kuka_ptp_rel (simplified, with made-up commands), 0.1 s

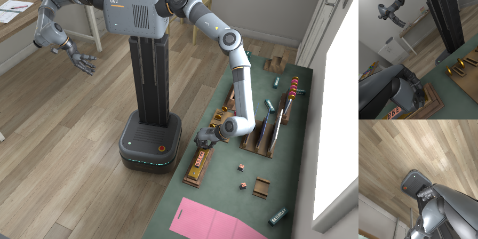R joints -35 65 13 134 -87 87 -64, 249 -181 215, -9 91 -39, -20 -40 -89, 96, tips 17 -13 122, 29 106 123, 6 107 125, -18 107 121. L joints 48 68 -88 49 -34 76 46, 497 419 58, 1 -1 -100, 22 98 -1, 17, tips 16 -29 123, 25 -62 125, 6 -63 124, -14 -43 56. Torso joints 719. Base. Camera 1221 422 1009, -66 -11 -74, -19 98 2

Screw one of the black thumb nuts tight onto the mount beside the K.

R: PTP_REL {A1 -0.02, A2 0.00, A3 0.01, A4 0.06, A5 -0.02, A6 -0.01, A7 0.05}
L: PTP_REL {A1 2.41, A2 -3.30, A3 -2.11, A4 -4.15, A5 -4.46, A6 4.98, A7 -8.90}
L: GRIP(1.5)
